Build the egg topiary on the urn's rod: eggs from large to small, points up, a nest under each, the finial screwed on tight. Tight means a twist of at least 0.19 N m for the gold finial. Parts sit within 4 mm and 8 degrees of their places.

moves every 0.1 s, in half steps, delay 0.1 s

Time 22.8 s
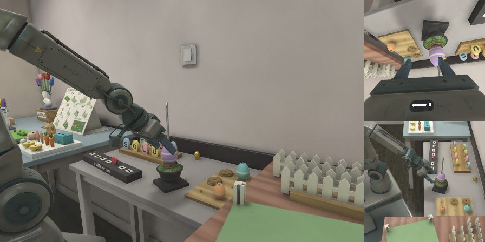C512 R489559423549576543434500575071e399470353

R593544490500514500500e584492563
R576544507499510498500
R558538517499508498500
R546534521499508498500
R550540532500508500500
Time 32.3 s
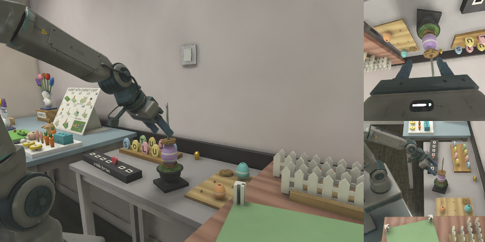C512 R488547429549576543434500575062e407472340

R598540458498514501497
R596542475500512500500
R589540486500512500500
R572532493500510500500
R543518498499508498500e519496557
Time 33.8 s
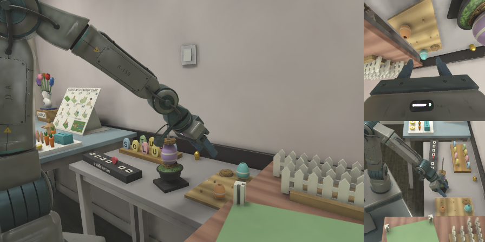C512 R521561421555576535446500584059e423469365

R513508503500502500500
R513506503
R513504503500502500500
R513506503500504500500
R518508506500504500497
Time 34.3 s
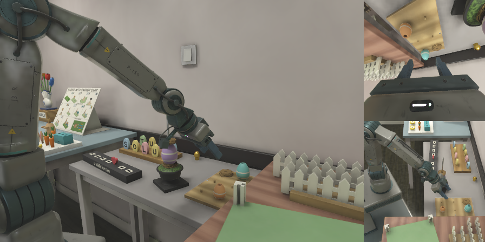C512 R524562422555576534448500585059e428470364

R534516513500506500500e544510506
R546524521500506500500e557516512
R550526526499508498500e559518521
R556528534499510498500e569524524
R568532545500510500500e587534524
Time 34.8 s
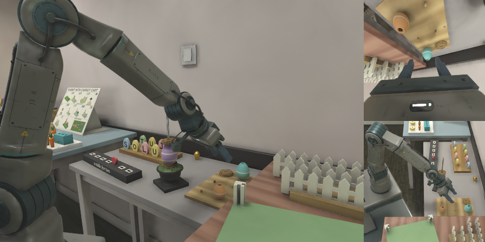C512 R534567427557576530453501588056e439473367

R572536552500512500500e590542524
R561532551500510500500e580542522
R544522541502508499500e561536514
R529512525e539524507
R516506513e523514502
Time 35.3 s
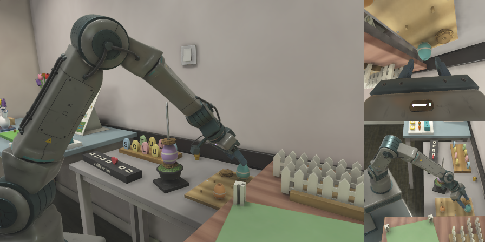C512 R550575439559576526460500592056e460483372

R507500505500502500500e508506501
R503500500500502500500e503502500
hold
hold
R504516502e513508500
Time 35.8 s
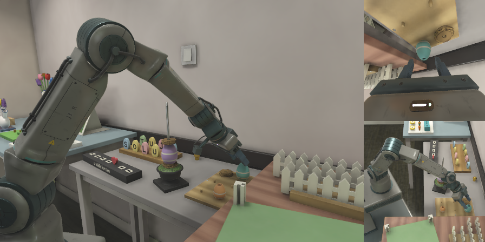C512 R551576440560576525461500592056e463485373

R511534504e527520501
R517550504e540530498
R515552506e546536493
R511542504502500499500e539530491
R507528502e525520492
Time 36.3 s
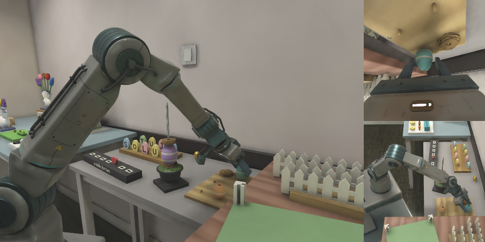C512 R554586441560576525461500592056e471490372

Re512510495
hold
R500500500
hold
R500500500500500500481
hold
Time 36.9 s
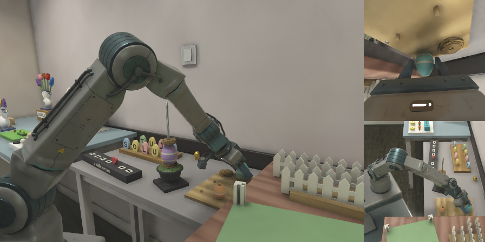C512 R555588441560576525461500592056e474493371

hold
hold
R498500501500500500492
hold
R500500500
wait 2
R500480500e499498486
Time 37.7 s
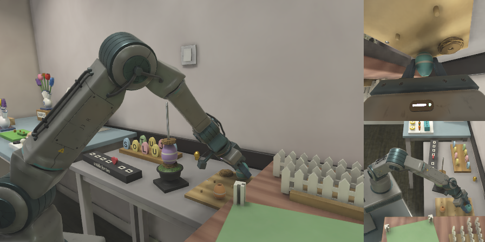C512 R555588441560576525461500592044e474493371

R498456501e496496470
R492426499500498500500e490490454
R483406501500496500500e475478454
R467394501500494500500
R453394503500490500500
